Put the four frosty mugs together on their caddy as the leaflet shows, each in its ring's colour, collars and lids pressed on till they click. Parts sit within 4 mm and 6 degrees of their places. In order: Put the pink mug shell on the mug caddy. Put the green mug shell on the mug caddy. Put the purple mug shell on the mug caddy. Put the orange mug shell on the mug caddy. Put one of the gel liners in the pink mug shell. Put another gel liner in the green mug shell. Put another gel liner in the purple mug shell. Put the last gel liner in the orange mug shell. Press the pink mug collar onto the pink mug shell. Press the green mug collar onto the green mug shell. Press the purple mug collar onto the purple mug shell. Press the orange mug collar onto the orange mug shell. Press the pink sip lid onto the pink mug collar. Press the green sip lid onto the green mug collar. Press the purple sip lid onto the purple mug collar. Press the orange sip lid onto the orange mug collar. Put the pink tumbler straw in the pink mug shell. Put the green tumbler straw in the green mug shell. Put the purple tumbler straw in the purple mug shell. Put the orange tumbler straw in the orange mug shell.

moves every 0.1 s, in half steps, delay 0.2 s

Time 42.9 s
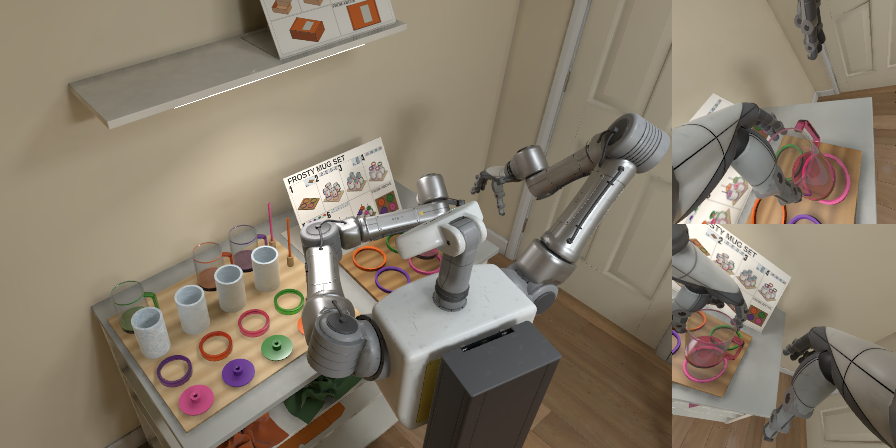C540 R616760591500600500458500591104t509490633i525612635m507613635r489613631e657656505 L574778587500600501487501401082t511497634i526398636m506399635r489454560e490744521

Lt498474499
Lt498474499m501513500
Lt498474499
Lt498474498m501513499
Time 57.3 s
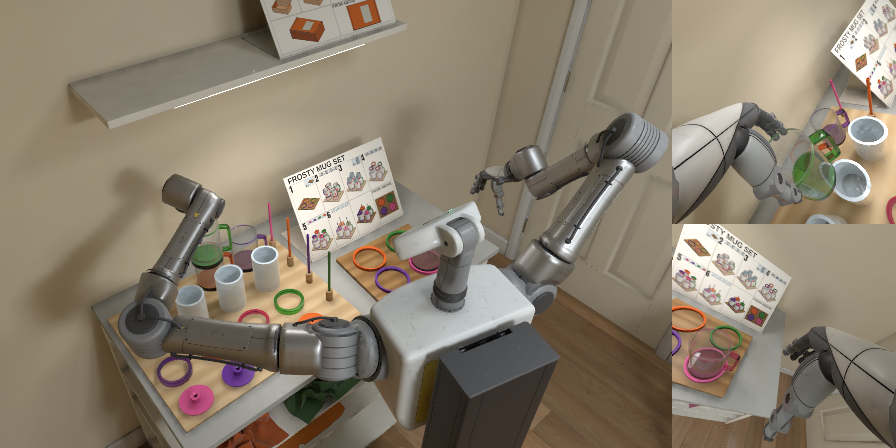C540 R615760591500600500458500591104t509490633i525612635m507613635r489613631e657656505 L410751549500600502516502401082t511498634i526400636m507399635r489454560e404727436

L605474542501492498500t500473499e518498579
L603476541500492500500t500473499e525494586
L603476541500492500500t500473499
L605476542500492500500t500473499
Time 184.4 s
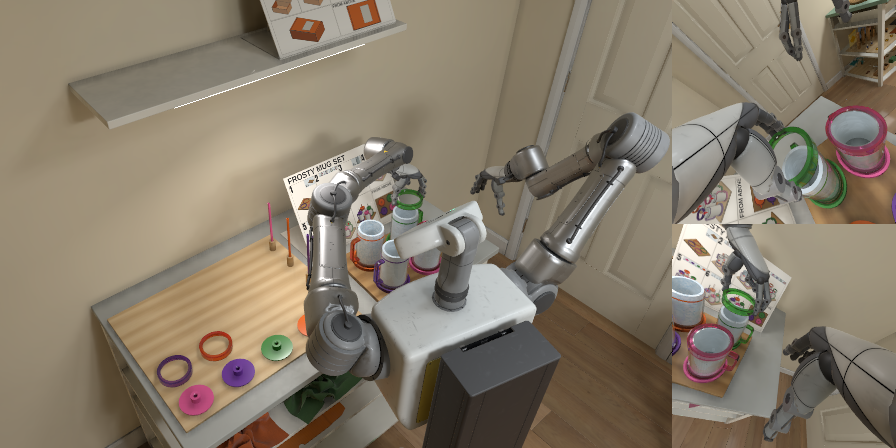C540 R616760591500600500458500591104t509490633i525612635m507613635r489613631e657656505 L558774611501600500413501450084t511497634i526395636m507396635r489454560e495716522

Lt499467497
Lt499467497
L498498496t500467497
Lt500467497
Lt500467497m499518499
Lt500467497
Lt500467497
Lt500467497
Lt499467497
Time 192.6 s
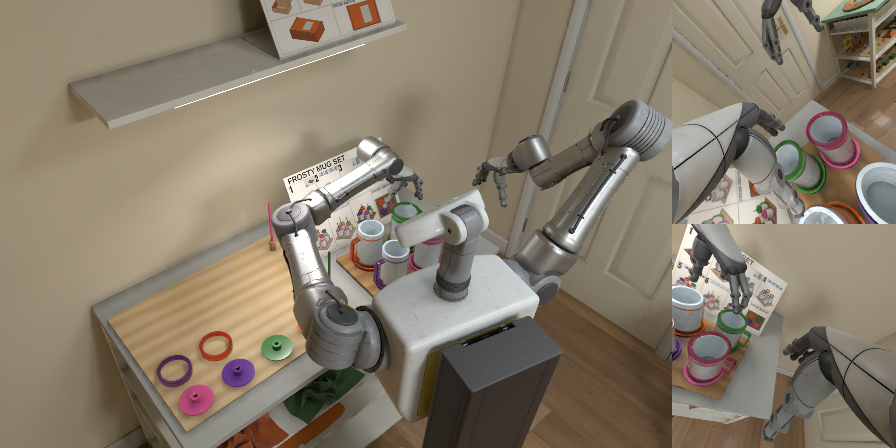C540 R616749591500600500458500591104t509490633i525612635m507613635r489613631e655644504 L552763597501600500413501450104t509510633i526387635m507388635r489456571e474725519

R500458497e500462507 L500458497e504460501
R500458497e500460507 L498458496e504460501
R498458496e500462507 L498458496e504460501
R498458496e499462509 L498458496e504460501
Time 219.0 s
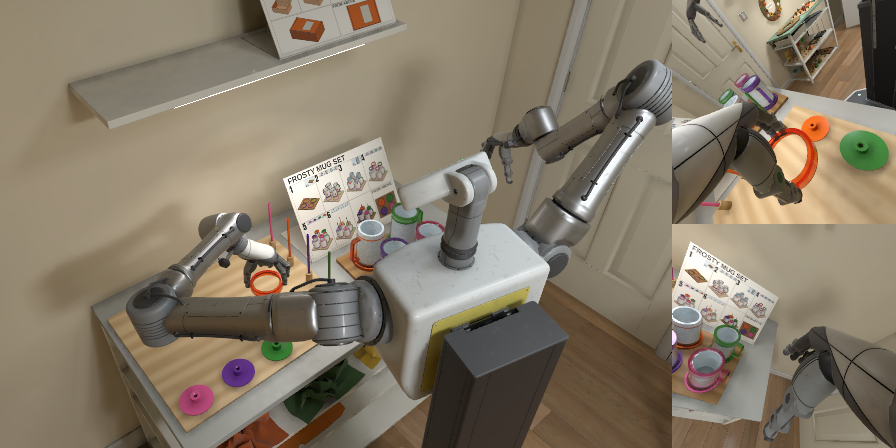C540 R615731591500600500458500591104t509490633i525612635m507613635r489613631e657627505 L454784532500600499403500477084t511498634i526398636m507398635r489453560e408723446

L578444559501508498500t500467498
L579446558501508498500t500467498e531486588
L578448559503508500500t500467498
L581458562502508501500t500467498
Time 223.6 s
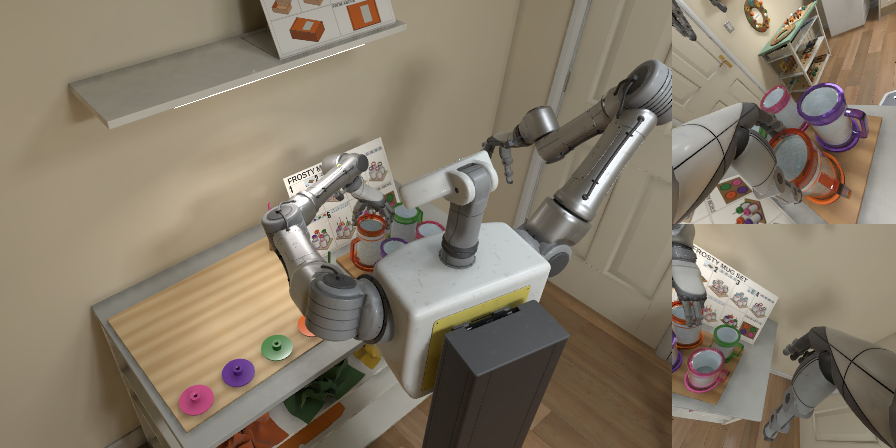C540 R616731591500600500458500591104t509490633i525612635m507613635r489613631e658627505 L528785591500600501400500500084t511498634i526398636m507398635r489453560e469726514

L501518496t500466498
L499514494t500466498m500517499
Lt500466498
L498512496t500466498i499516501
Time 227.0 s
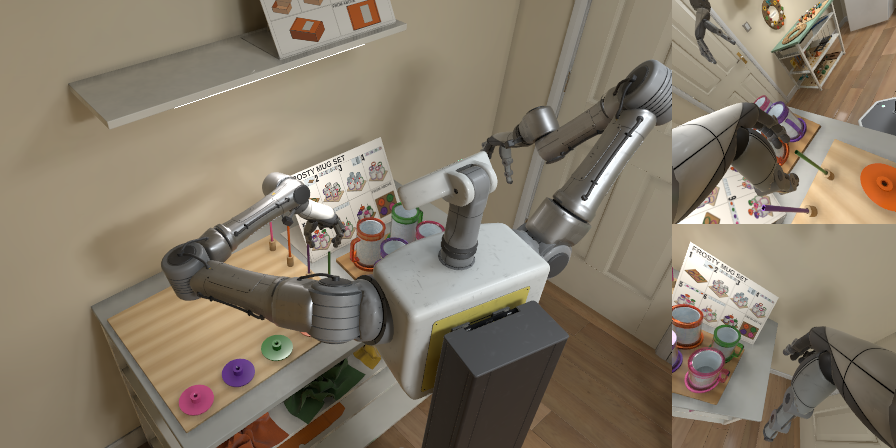C540 R616731591500600500458500591104t509490633i525612635m507613635r489613631e657627505 L489768548502600503402502479047t513481634i525418636m507418635r489456571e418721473

L426518417500486497500t500494499i500504499m500503499r500500499
L428526418500486497500t499503500i500498500m500498500r500500501
L430532419498486499500
L431534420500488500500m500498501
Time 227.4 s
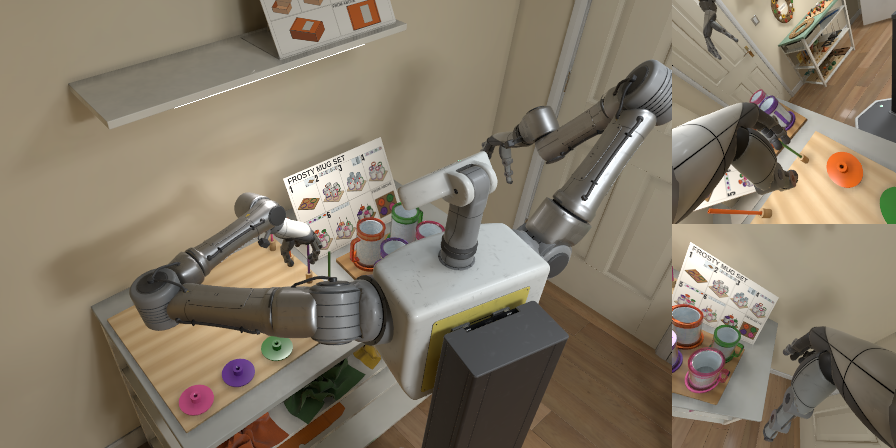C540 R616731591500600500458500591104t509490633i525612635m507613635r489613631e657627505 L474770531503600504405504469040t514477633i525421635m507421635r489457571e408719450

L431534420500488500500
L431532420499486502500
L433532421497486500500e499456411
L433532421498486499500
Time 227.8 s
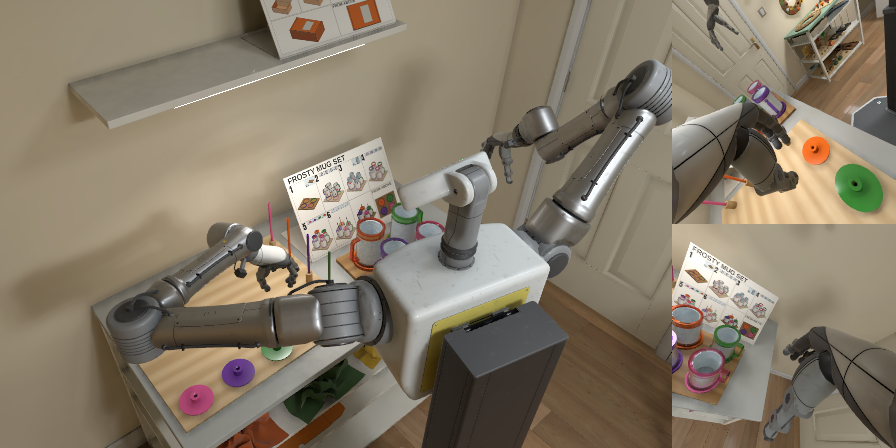C540 R615731591500600500458500591104t509490633i525612635m507613635r489613631e657627505 L457778512502600504409504459045t514480634i525419635m507419635r489457572e404713421

L433532421500486500500
L431534420499488502500
L431532420499488502500
L431532420499488502500
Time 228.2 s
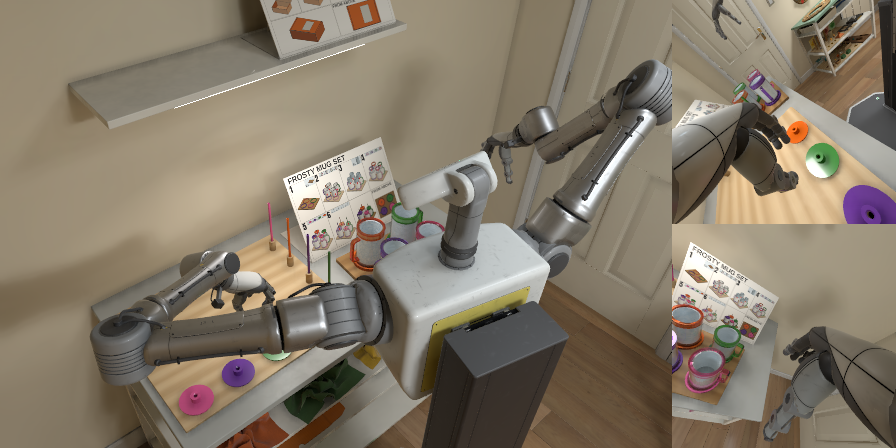C540 R615731591500600500458500591104t509490633i525612635m507613635r489613631e658627505 L445784497502600504413504451045t514480634i525419635m507419635r489457572e405705407

L433532421499488502500
L432532423498488499500
L432532423498490499500
L433532421499490502500
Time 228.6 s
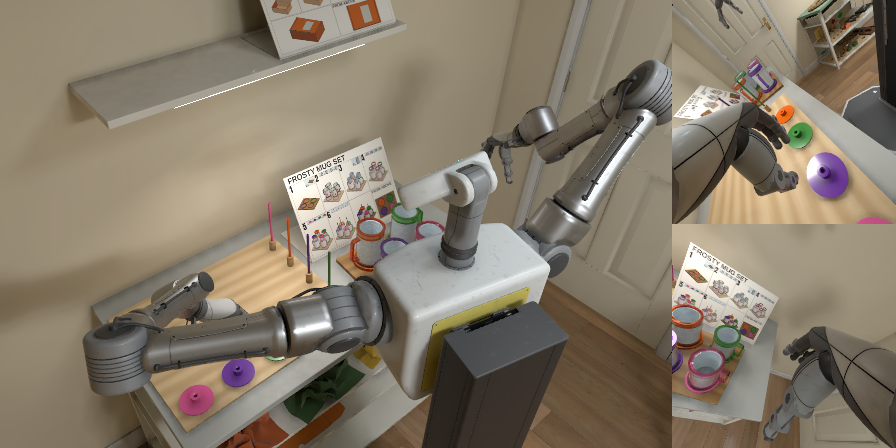C540 R615731591500600500458500591104t509490633i525612635m507613635r489613631e658627506 L428792479502600505419504442045t514480634i525419635m507419635r489457572e409693394

L435530423499492502500
L438530428499492502500
L451522444
L469514461497498500500
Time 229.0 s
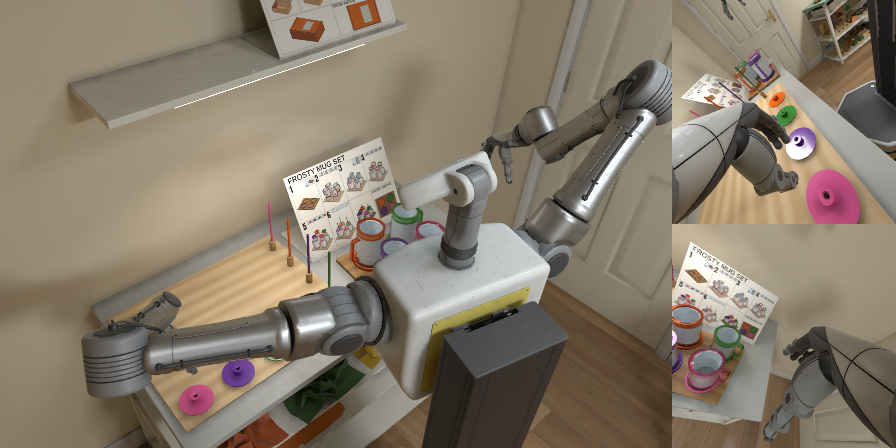C540 R615731591500600500458500591104t509490633i525612635m507613635r489613631e658627506 L414799463501600505423504437045t514480634i525419635m507419635r489457572e411689389

L483508476
L492504487500500500500
hold
hold
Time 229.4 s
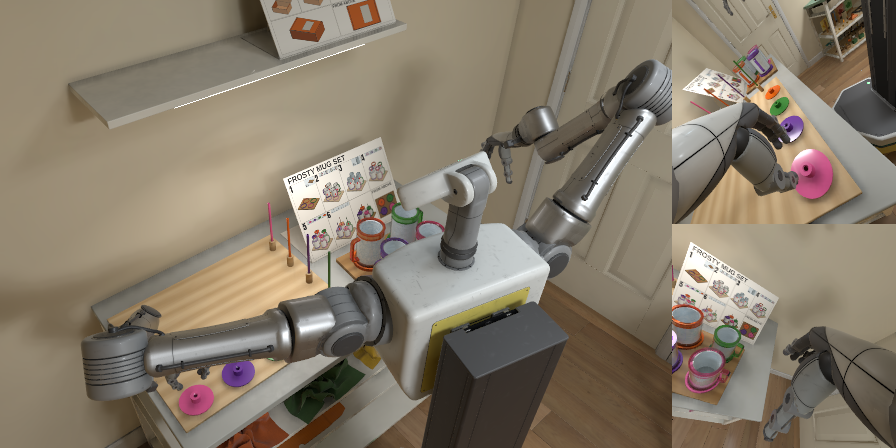C540 R615731591500600500458500591104t509490633i525612635m507613635r489613631e658627506 L409801457501600504423504436045t514480634i525419635m507419635r489457572e411689388

L502498497
hold
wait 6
L504498501
L506498502
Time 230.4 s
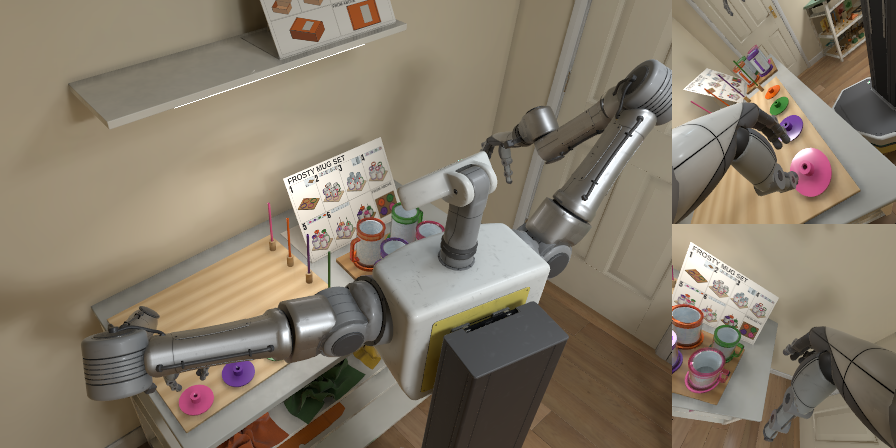C540 R615731591500600500458500591104t509490633i525612635m507613635r489613631e658627506 L409801457501600504423504436045t514480634i525419635m507419635r489457572e411689388

hold
hold
L501502498
L503520500e495516507
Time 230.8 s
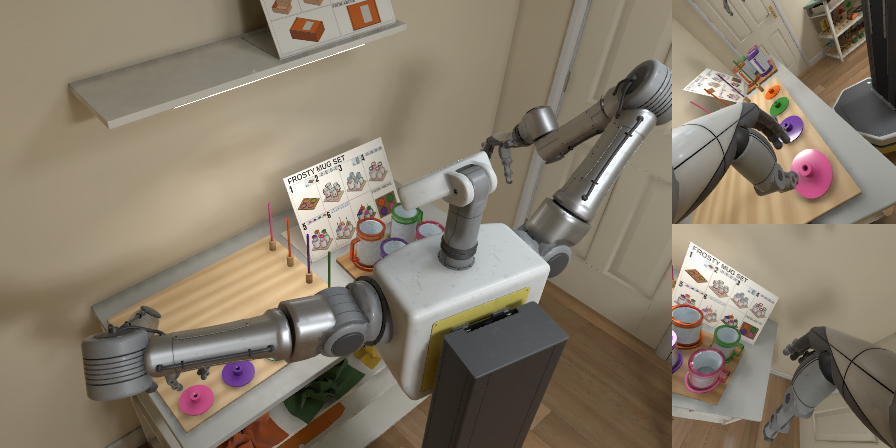C540 R615731591500600500458500591104t509490633i525612635m507613635r489613631e658627506 L409801457501600504423504436045t514480634i525419635m507419635r489457572e411689388

L503542500
L503552500
L503554500
L503544500
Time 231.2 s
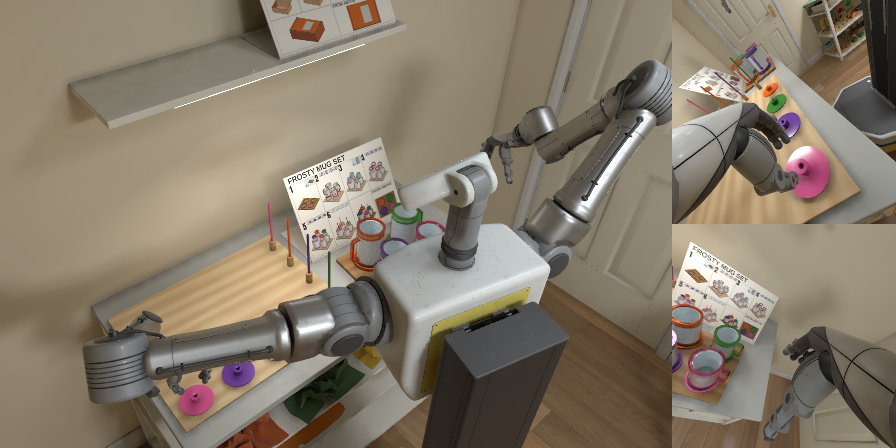C540 R615731591500600500458500591104t509490633i525612635m507613635r489613631e657627505 L409807458502600504423504436045t514480634i525419635m507419635r489457572e411692389

L502532497
L502524497
L503520500
L502512501
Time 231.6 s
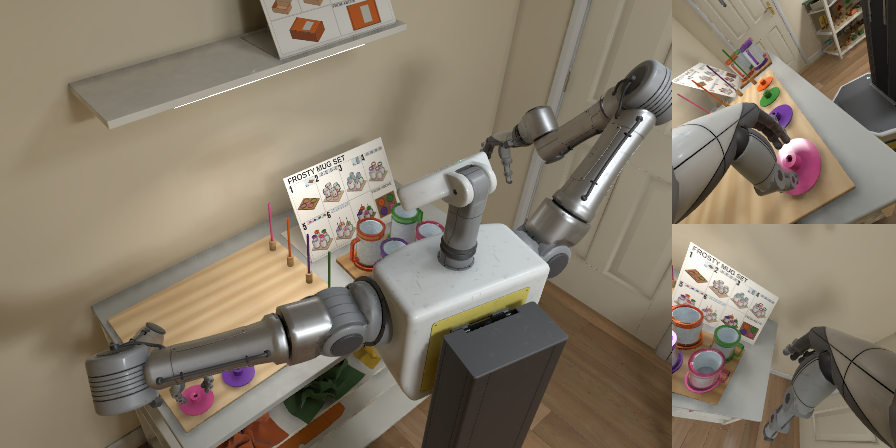C540 R615731591500600500458500591104t509490633i525612635m507613635r489613631e657627505 L410817457502600504423504436045t514480634i525419635m507419635r489457572e410701389

hold
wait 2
Lt500497501i500503501m500504500
Lt501494501i500506501m500507500
Lt502490500i500509500m500510500
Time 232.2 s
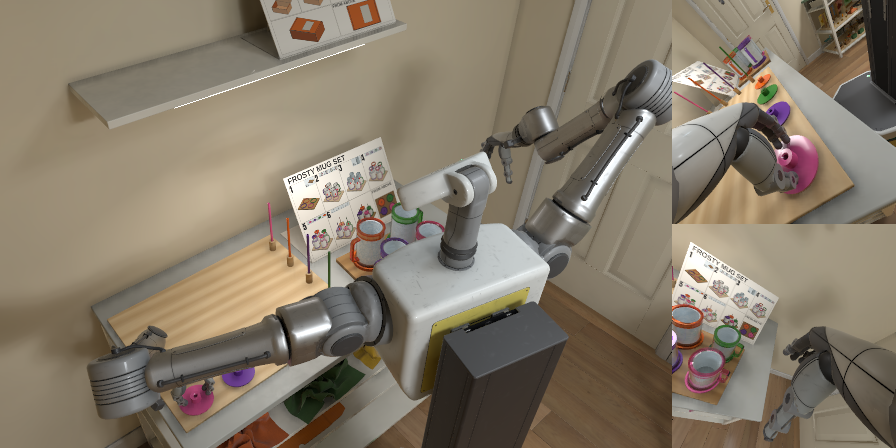C540 R615731591500600500458500591104t509490633i525612635m507613635r489613631e657627505 L410819458501600504423504436045t514480634i525419635m507419635r489457572e410704390

L501498498t502489500i500511500m500511500
Lt502489500i500511500m500511500
Lt501491500i500506500m500506500
Lt500502499i500506499m500501499
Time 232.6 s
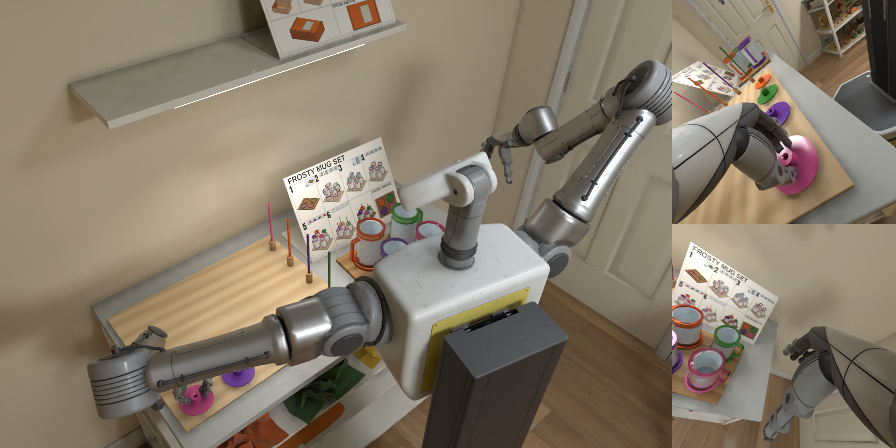C540 R615731591500600500458500591104t509490633i525612635m507613635r489613631e657627505 L410819458501600504423504436026t515471634i525427636m507429636r489457572e410704390

Lt501489496i499507497m499507496r500500499
Lt502477491i498512495m499512494r500500497
Lt503470489i498512495m499513494
Lt502476493i498510497m500510497r500500497
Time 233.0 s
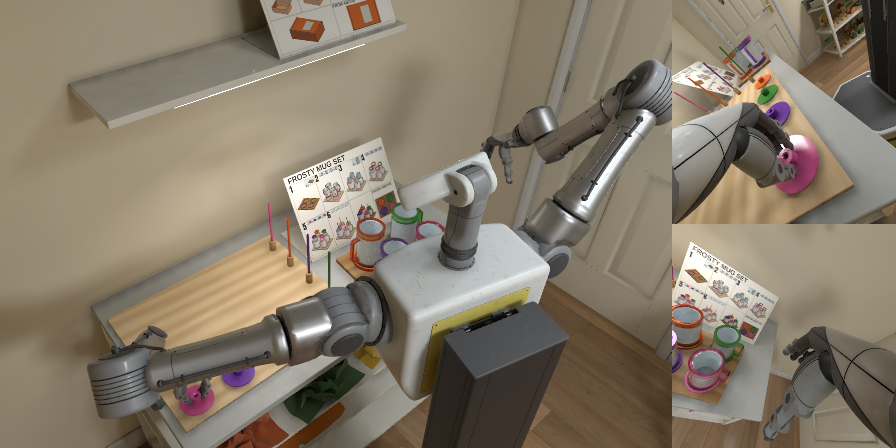C540 R615731591500600500458500591104t509490633i525612635m507613635r489613631e657627505 L410819458501600504423504436019t515469634i526434636m507433635r489457571e410704390

Lt502477493i498511497r500500497
Lt502477492i498512496m500510496r500500497
Lt502477492i498514496m499512495r500500497
Lt502476491i498514495r500500497
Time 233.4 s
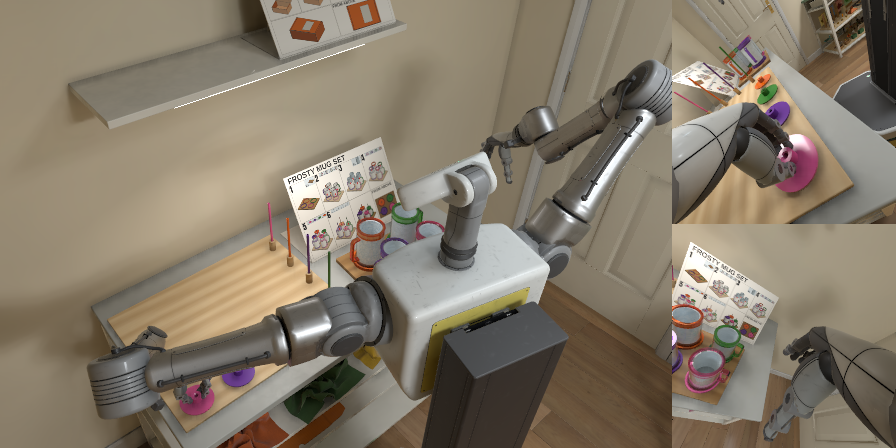C540 R615731591500600500458500591104t509490633i525612635m507613635r489613631e657627505 L410819458501600504423504436017t516466634i525433636m507434636r489456567e410704390

L504486501t502476491m499512494r500499497
L509462504t502475491i498514495r500499497
L521446515t502474490i498515495m500512494
L541446529500502500500t502473490r500499498
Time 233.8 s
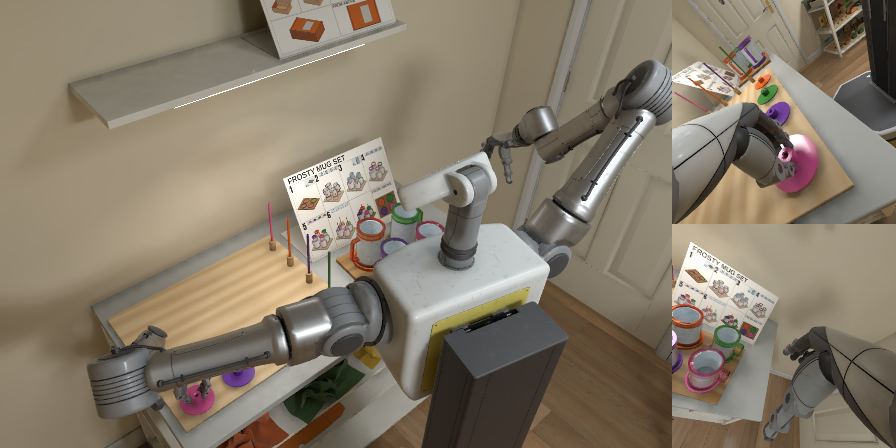C540 R615731591500600500458500591104t509490633i525612635m507613635r489613631e657627505 L410817458501600504423504436016t516466634i525433636m506434635r489456563e410701389

L561454545500504500500t502473490
L576464556500506500500t502472489m499513494r500499499
L583470563500506500500t502472489i497515494r499499499
L586472565501506498500t503471488i497516494
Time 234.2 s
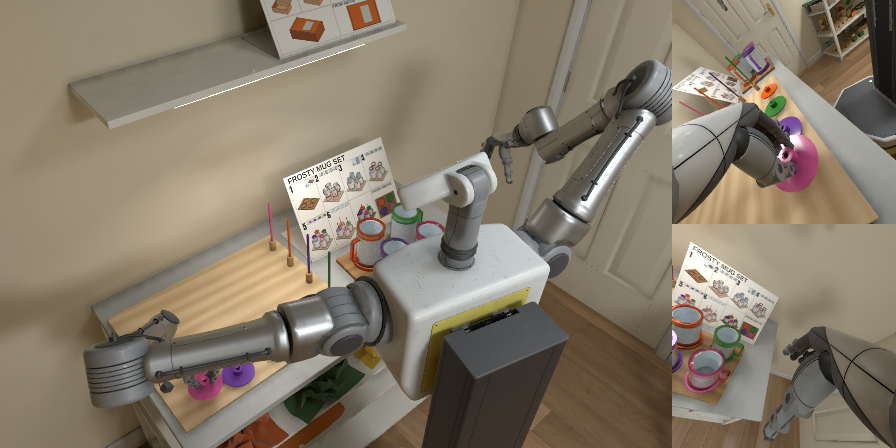C540 R615731590500600500458500591104t509490633i525612635m507613635r489613631e657627505 L417808464501600504422503437016t516466634i526434636m507434635r489455561e410696390

L588472566501506498500t503469487m499514493e489524529
L588474566501508498500t503470488i497517494e488530535
L586474565502508501500t503470488e489538541
L589474565502508501500t503470488m500514494
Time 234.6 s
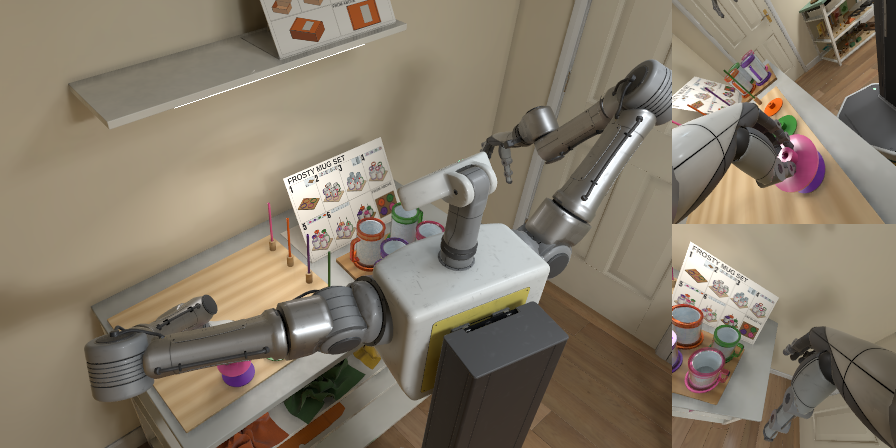C540 R615731591500600500458500591104t509490633i525612635m507613635r489613631e657627505 L437802480501600503419503441016t516466634i526433636m506435635r488454560e407701397

L589474565501508498500t503470487
L586474565501508498500t502470487i497517493
L586474565503508500500t502470487
L586472565503508500500t502470487
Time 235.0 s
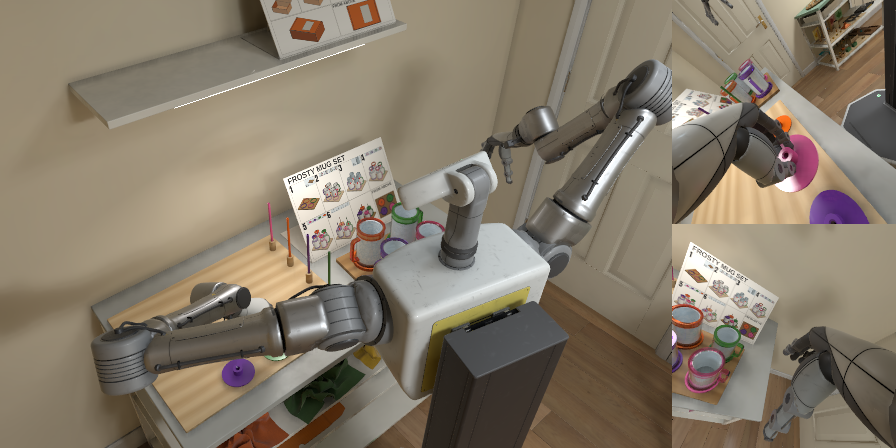C540 R615731591500600500458500591104t509490633i525612635m507613635r489613631e658627506 L453797492501600503416503446016t516466634i526433636m507435635r488454560e406709405

L586472565501508498500t502470488
L586474565500508500500t502470488
L586474565502510501500t502470488
L586474565503510500500t502470488
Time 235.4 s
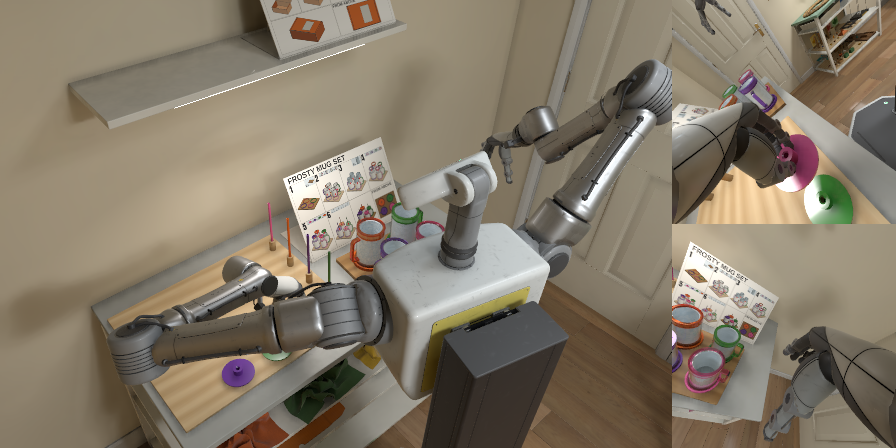C540 R615731591500600500458500591104t509490633i525612635m507613635r489613631e658627505 L474791508502600503412503452015t516466634i527433635m507435635r488454560e406725426

L586472565501508498500t502470488
L586472562501508498500t502470488
L586472562500510500500t502470488
L586474565502510501500t502470488
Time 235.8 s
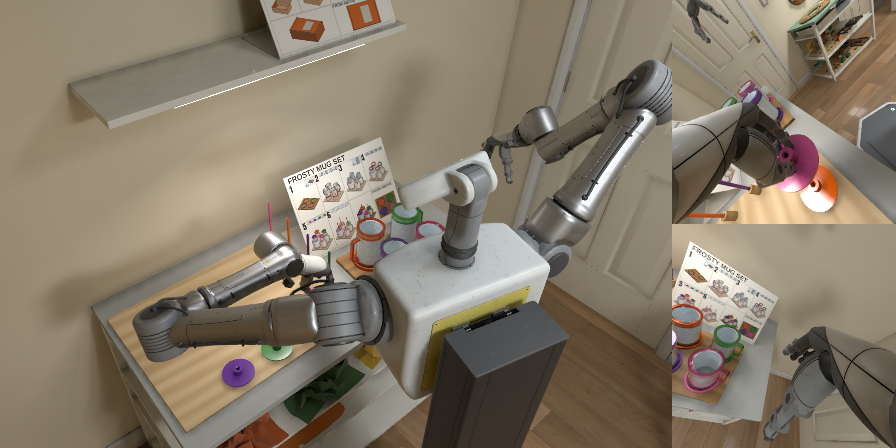C540 R615731591500600500458500591104t509490633i525612635m507613635r489613631e658627505 L492786522502600503409503458015t516466634i527433635m507435635r488454560e412734448

L586474565503508500500t502470488
L586474562501508498500t502470488
L583472563501510498500t502470488
L585472564503510500500t502470488
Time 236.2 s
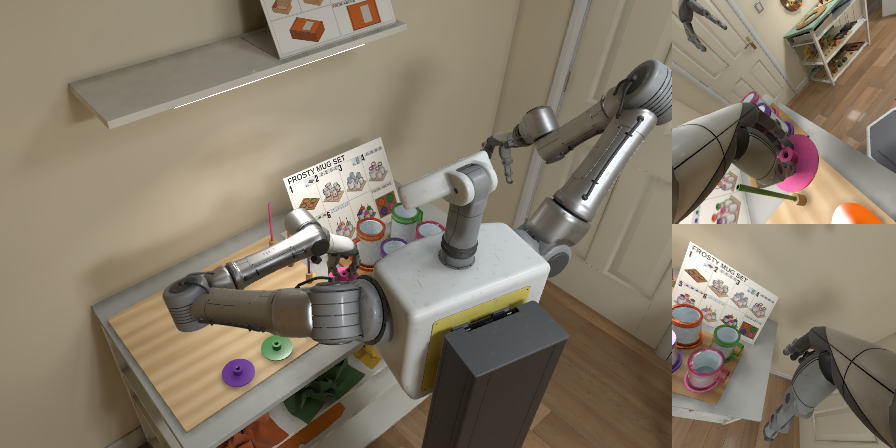C540 R616731591500600500458500591104t509490633i525612635m507613635r489613631e658627505 L510781537502600503407503464015t516466634i527433635m507435635r488454560e423737471

L585474564503508500500t502470488
L585478564501508498500t502470488
L585480564501508498500t502470488
L585480564503508500500t502470488i496518493
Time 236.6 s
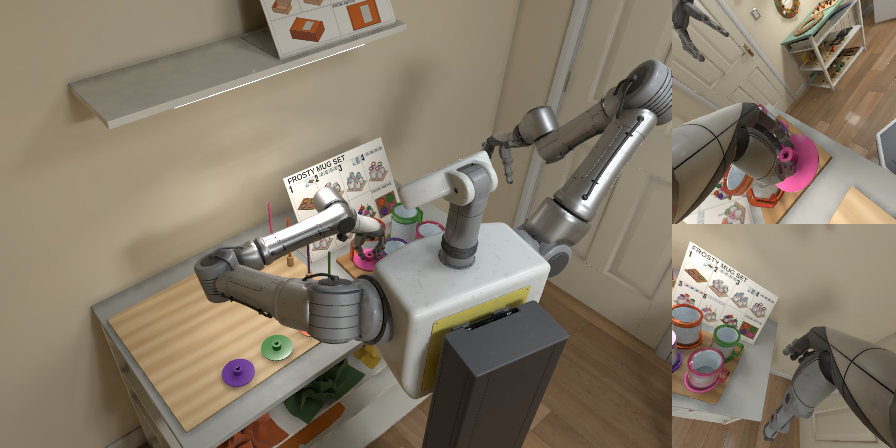C540 R616731591500600500458500591104t509490633i525612635m507613635r489613631e658627505 L526776549502600503405503470015t516466634i527433635m507435635r488454560e434736487

L585480564503506500500t502470488m499513494
L585480564503506500500t502470488
L585482564503506500500t502470488
L583480566503506500500t502470488
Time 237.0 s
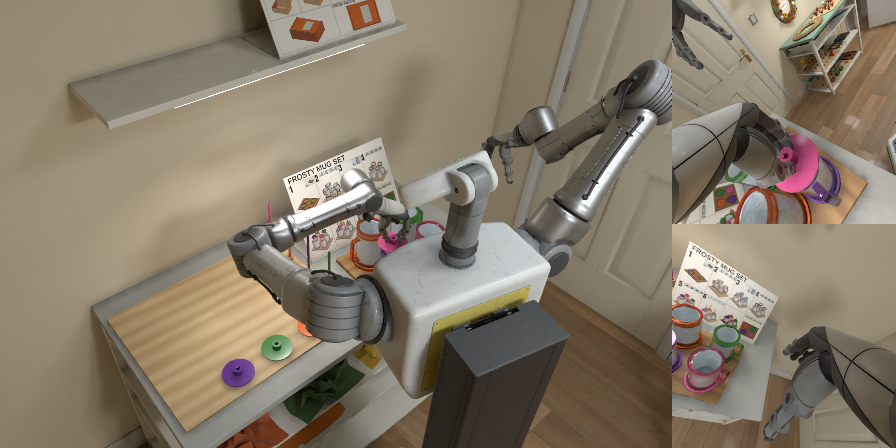C540 R616731591500600500458500591104t509490633i525612635m507613635r489613631e658627505 L545773563502600502403503476015t516466634i526433635m507435635r488454560e451732503

L582480565504506498500t502470488
L578482562504504498500t502470488
L567486551503502500500t502470488
L546488535503502500500t502470488
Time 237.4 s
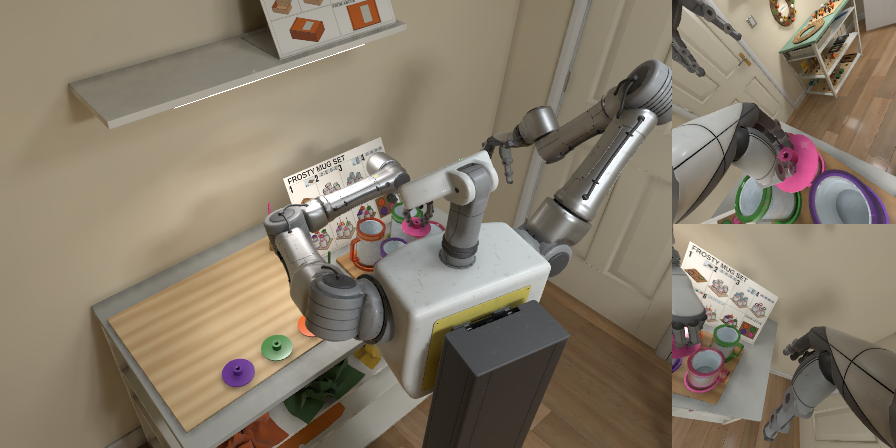C540 R616731591500600500458500591104t509490633i525612635m507613635r489613631e658627505 L563769578503600502402503481015t516466634i526433635m507435635r488454560e473726515

L527490521t502470488
L509494511t502470488
L502496504t502470488
Lt502470488
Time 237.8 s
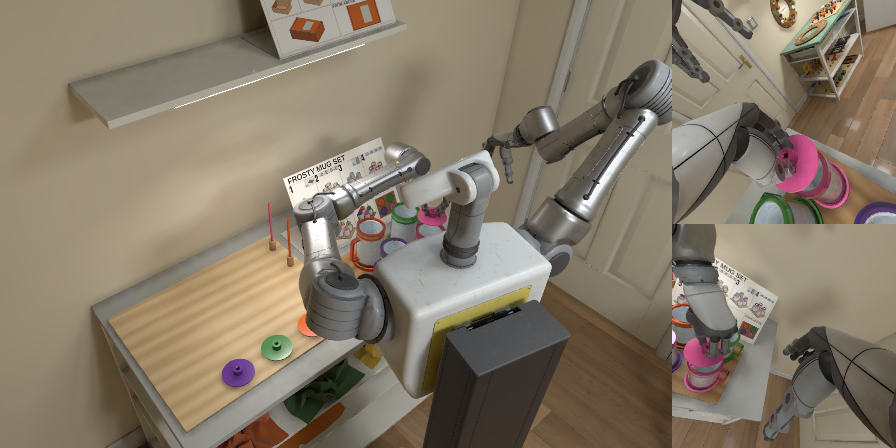C540 R616731591500600500458500591104t509490633i525612635m507613635r489613631e658627505 L575767586503600502402503483015t516466634i526433635m507435635r488454560e488722519

Lt502470488
Lt502470488
Lt502470488
Lt502470488
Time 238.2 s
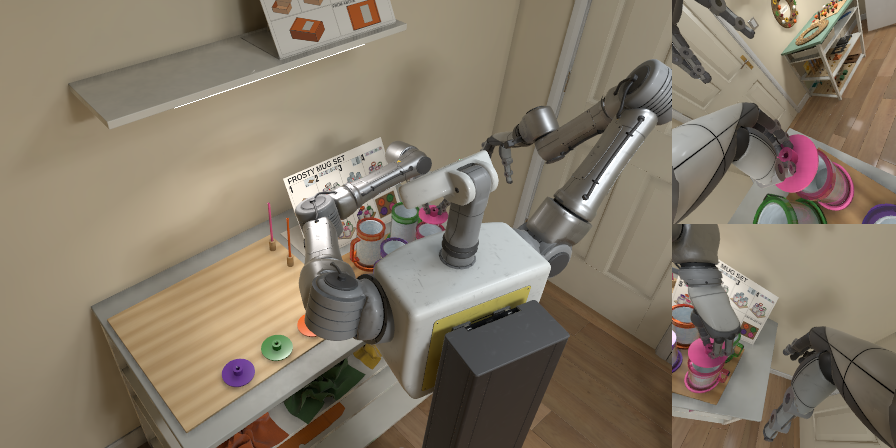C540 R616731591500600500458500591104t509490633i525612635m507613635r489613631e658627505 L575767587503600503402503482015t516466634i526433635m507435635r488454560e489722519

Lt502470488
L496496495t502470488
L496496495t502470488
L496498495t501470488
L498498496t501470488
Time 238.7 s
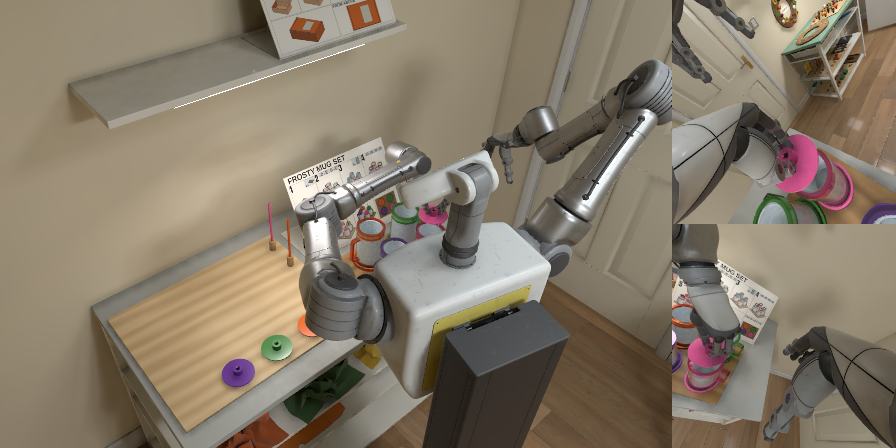C540 R616731591500600500458500591104t509490633i525612635m507613635r489613631e658627505 L575767587503600503402503482015t516466634i526433635m507435635r488454560e489722519

Lt501470488
Lt501470488
Lt501470488
Lt501470488
Lt501470488
Lt501470488
Lt501470488
Lt501470488
L500500497t501470488
L500518497t501470488e507502500
L500542497t501470488
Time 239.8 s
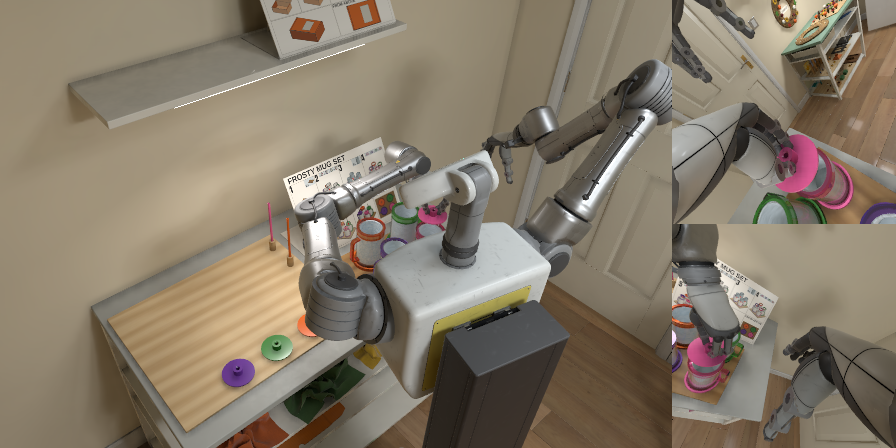C540 R616731591500600500458500591104t509490633i525612635m507613635r489613631e658627505 L575767587503600503402503482015t516466634i526433635m507435635r488454560e489722519

L498548499t501470488
L498544499t501470488e513512499
L498532496t501470488e508502503
L498524496502500501500t501470488e506498502
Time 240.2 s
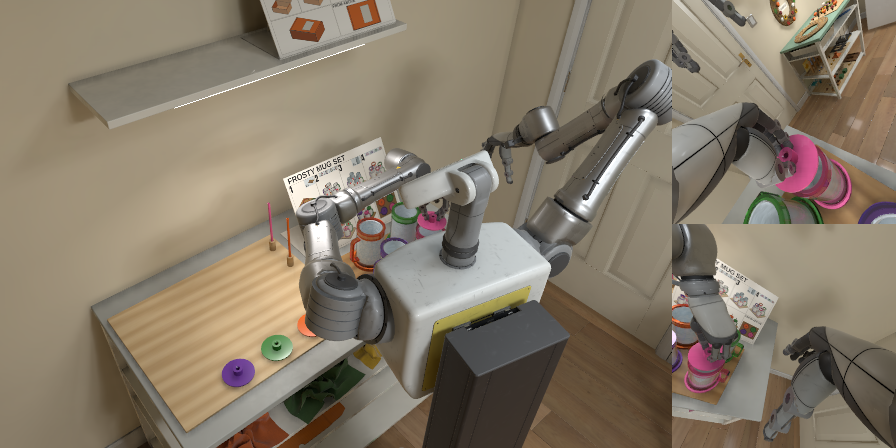C540 R616731591500600500458500591104t509490633i525612635m507613635r489613631e658627505 L575775587503600503402503482015t516466634i526433635m507435635r488454560e490725519

L498520496t501470488e508496503
L498520496t500470488e508494503
L500522497t500470488e510498502
L500522497t500470488e512500501
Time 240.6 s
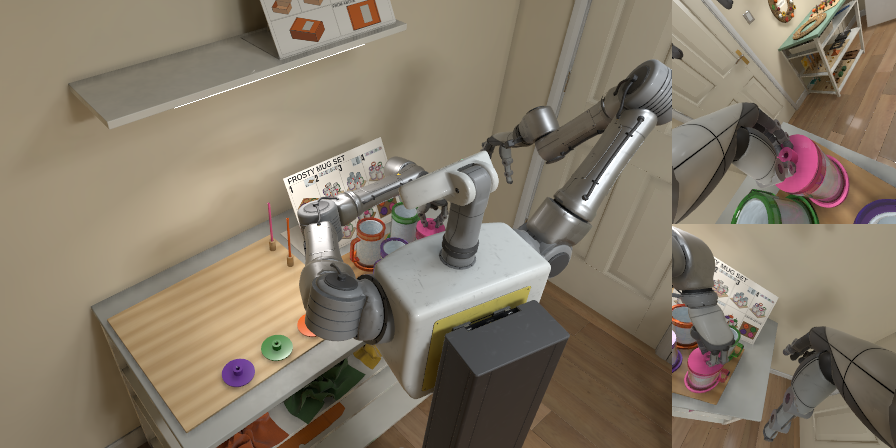C540 R616731591500600500458500591104t509490633i525612635m507613635r489613631e657627505 L575781587502600503402503482015t516466634i526433635m507435635r488454560e490724519

L498522496t500470488m500512495e508506499
Lt503470487i497516494m499514493e509506501
Lt503470487
Lt503470488m499514494
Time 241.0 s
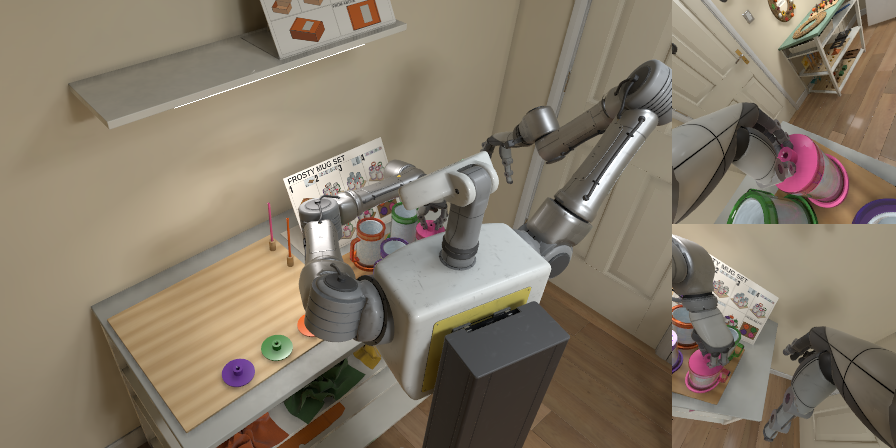C540 R616731590500600500458500591104t509490633i525612635m507613635r489613631e657627505 L575782587503600504402503482015t516466634i526434635m507435635r488454560e490723519

Lt503469488
L498508496t503469488
L498496496t503474490i498514495m500511495
L497492498t501489497i499506498m500505498
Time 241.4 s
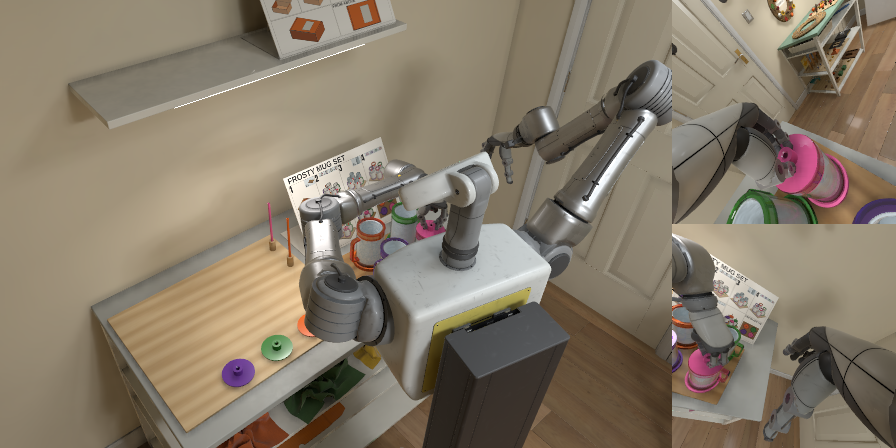C540 R616731591500600500458500591104t509490633i525612635m507613635r489613631e657627505 L575782587502600503402503483015t516466633i525434635m506435634r488454560e490722519

Lt500500499i500499500m500500499
Lt500501500m500499500
hold
L501496496t500501500i500499500m500499500
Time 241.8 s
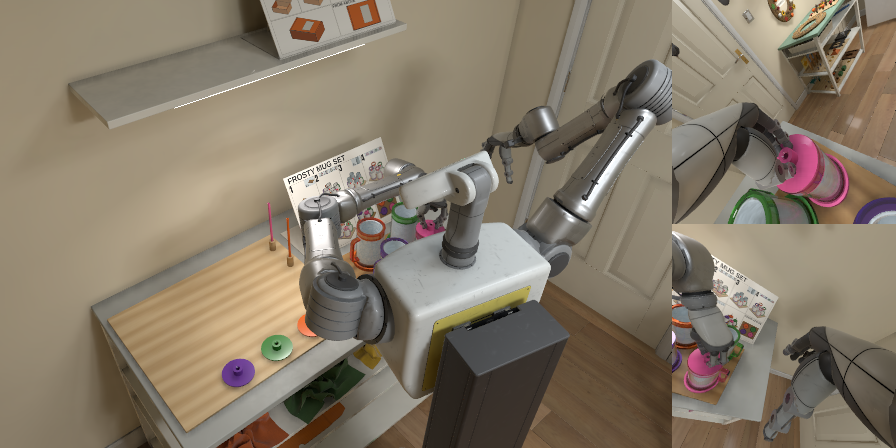C540 R616731591500600500458500591104t509490633i525612635m507613635r489613631e657627505 L574782588502600503402503482019t516468633i525432635m506434635r488454560e489722519

Lt500501500i500498500m500498500
Lt499505500i500494500m500493500r500501502
Lt499505500i500494500m500492500r500501506
Lr501503507
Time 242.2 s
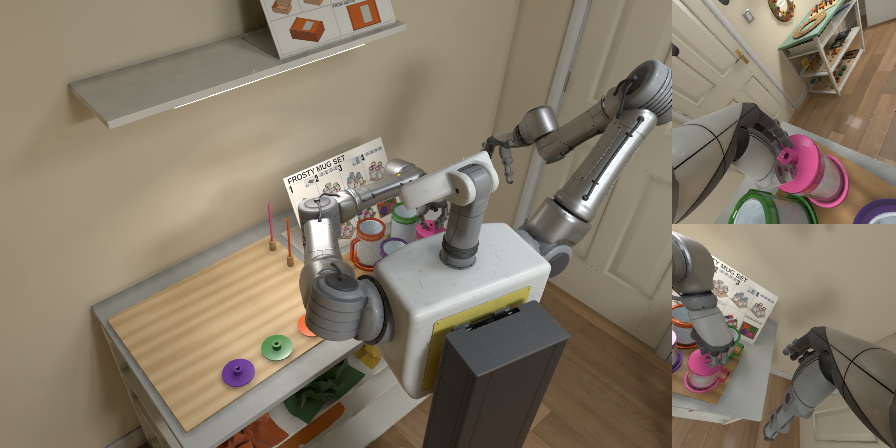C540 R616731591500600500458500591104t509490633i525612635m507613635r489613631e657627505 L575782587502600503402503482022t515469633i525430635m506432635r488454560e490722519

L498496496r501502507
L496478495t500500501r501501505
L491458491t500502501i500498500m501498501r500500504
L479452481t499505501i500495500m501495501
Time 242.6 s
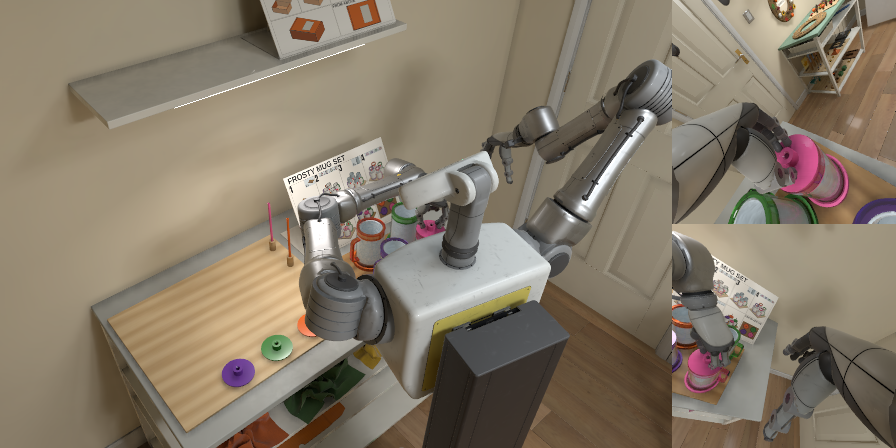C540 R616731591500600500458500591104t509490633i525612635m507613635r489613631e657627505 L574780587502600503402503482033t515474634i525425635m506425635r489457569e489721519

L465460470t499505500i500494500m501494500
L443478455500502500500i500496500m500496500
L425496443
L415508436498504499500t500501500e404510467
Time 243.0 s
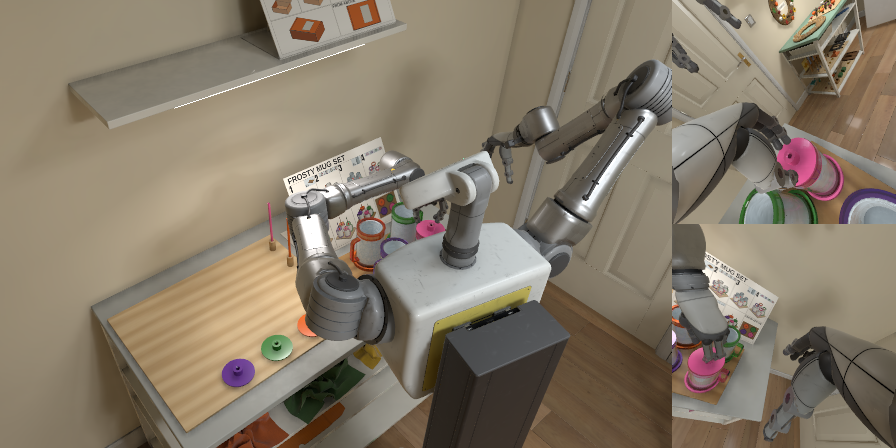C540 R616731591500600500458500591104t509490633i525612635m507613635r489613631e657627505 L569773583502600504402503482043t514478634i525420636m507420635r489457571e482718519

L413514432e405510461
L412514431497504500500e409510456
L412514431497504500500e414510452
L412514431497506500500
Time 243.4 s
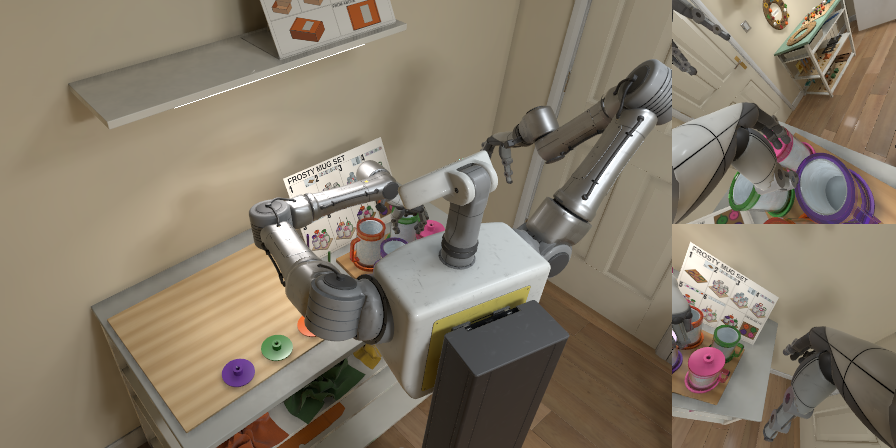C540 R616731591500600500458500591104t509490633i525612635m507613635r489613631e657627505 L550775569503600504401503485045t514480634i525419636m507419636r489457571e456720509

L412514431
L411516433497504500500
L411520432497506500500
L413524432497506500500
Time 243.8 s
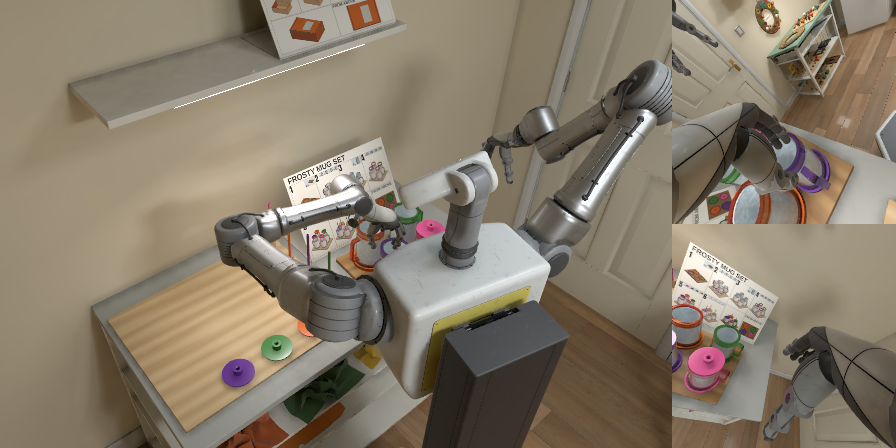C540 R616731591500600500458500591104t509490633i525612635m507613635r489613631e657627505 L534777557503600504401503487045t514480634i525419636m507419636r489457571e442722500

L413526432498504499500
L415528433498504499500
L414528435497506500500e445494425
L414528435497506500500e451488427
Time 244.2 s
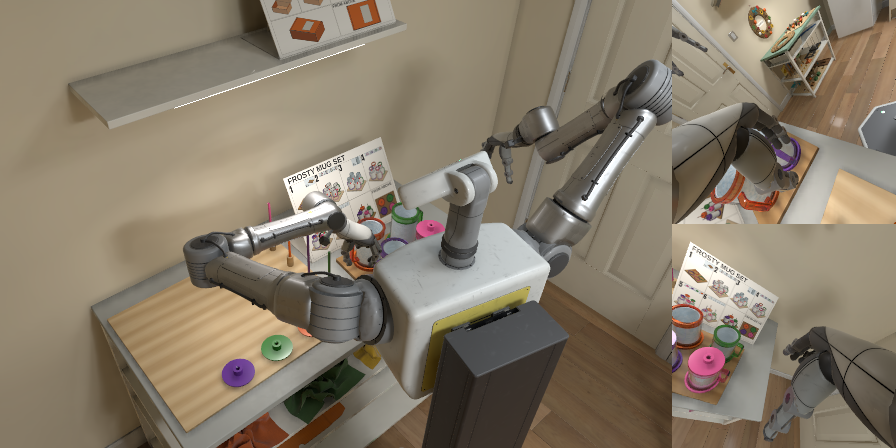C540 R616731591500600500458500591104t509490633i525612635m507613635r489613631e657627505 L513783541504600504400504491045t514480634i525419636m507419636r489457571e423724480

L414528435499504502500
L415528433499504502500
L415528433497504500500
L412528434498504499500
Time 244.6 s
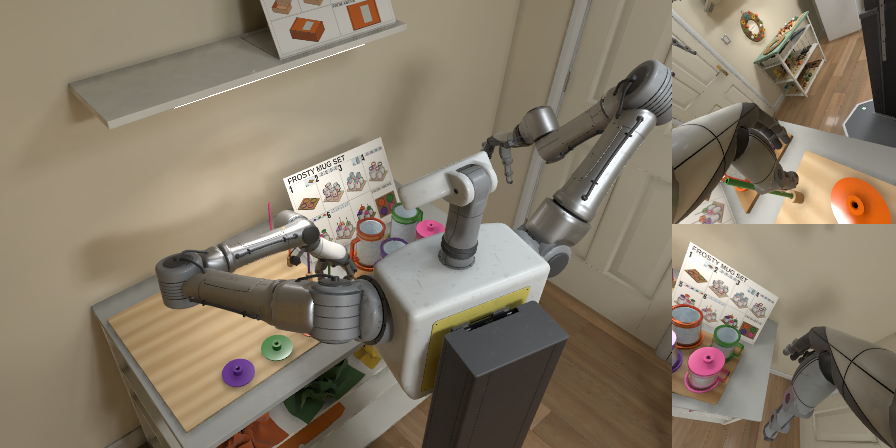C540 R616731591500600500458500591104t509490633i525612635m507613635r489613631e657627505 L495789528503600503400503494045t514480634i525419636m507419636r489457571e413722462

L412530434500504500500
L415530433499504502500
L417528434499504502500e482476431
L419526438497504500500
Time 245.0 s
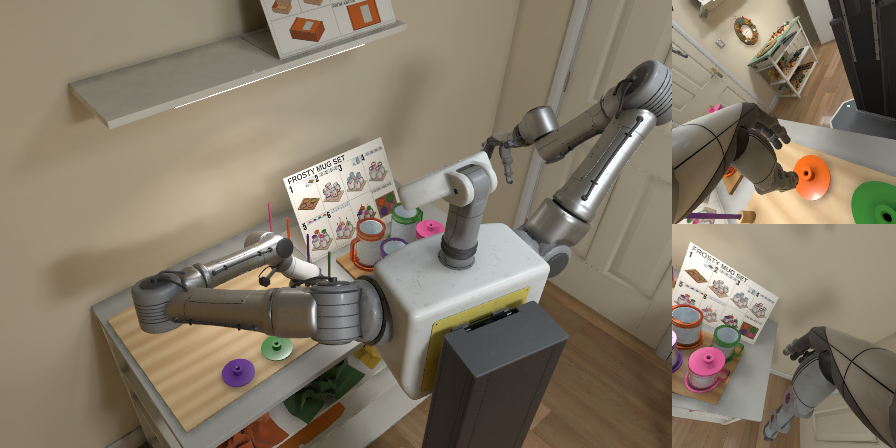C540 R615731591500600500458500591104t509490633i525612635m507613635r489613631e657627505 L477795514504600503400504497045t514480634i525419636m507419636r489457571e407719444

L422524441
L440520453499502502500
L459514469
L477508481
